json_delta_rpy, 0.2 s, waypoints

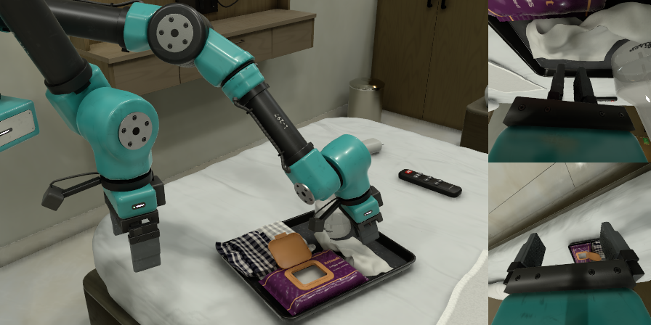R 573 0 734, 0 0 -100, -80 60 0, 94. L 828 425 561, 25 23 -94, -67 74 0, 19. Camera 999 -498 1170, -40 81 -44, 90 43 -2

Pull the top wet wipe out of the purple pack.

{"left": {"position": {"x": 0.2, "y": 0.3, "z": -0.3}, "rotation": {"roll": 0.0, "pitch": -0.1, "yaw": -0.1}}}
